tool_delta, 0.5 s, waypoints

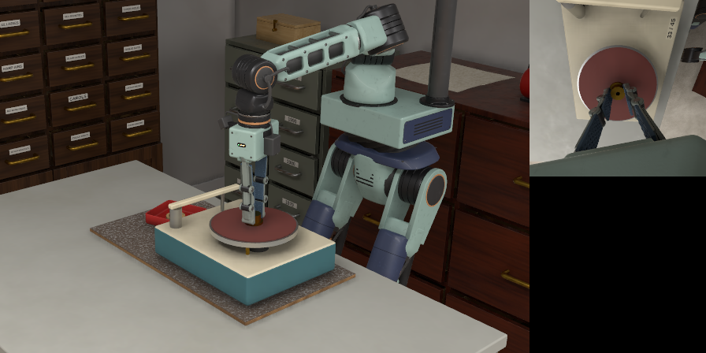R -9 686 1591, 1 100 0, 49 -1 87, 27. Base. Camera 828, 1 36 93, 100 -2 0

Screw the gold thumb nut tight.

R501501505498500536489 B500500500
